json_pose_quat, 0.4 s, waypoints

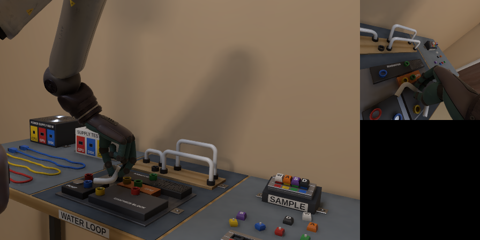R 427 113 70, 1 -1 -100, 78 -62 2, 7, tips 15 33 125, 24 56 125, 6 55 126, -10 41 58, -22 41 53. Camera 20 -558 328, 65 74 -17, 75 -66 4
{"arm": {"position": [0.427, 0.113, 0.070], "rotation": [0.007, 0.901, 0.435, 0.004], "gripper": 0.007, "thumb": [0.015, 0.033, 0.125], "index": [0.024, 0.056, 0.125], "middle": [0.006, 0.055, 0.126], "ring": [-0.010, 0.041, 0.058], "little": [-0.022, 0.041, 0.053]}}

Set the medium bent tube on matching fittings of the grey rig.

{"arm": {"position": [0.427, 0.115, 0.067], "rotation": [0.019, 0.962, 0.272, 0.003], "gripper": 0.000, "thumb": [0.015, 0.043, 0.123], "index": [0.023, 0.054, 0.125], "middle": [0.006, 0.051, 0.124], "ring": [-0.010, 0.042, 0.058], "little": [-0.021, 0.041, 0.053]}}
